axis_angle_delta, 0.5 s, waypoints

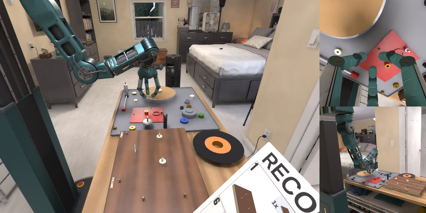R 448 106 83, 0 0 -100, 14 -99 0, 29, tips 0 -23 152, 20 11 152, -19 11 152. Base. Camera 445 -671 423, 7 88 -47, 100 -8 -1

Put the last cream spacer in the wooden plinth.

position: -7.1 7.7 -3.2; rotation: 0.01 0.02 1.00 15.7; gripper: 2.9; index: 0.0 0.0 0.0; middle: 0.1 0.0 0.0
base: 0.0 0.0 0.0
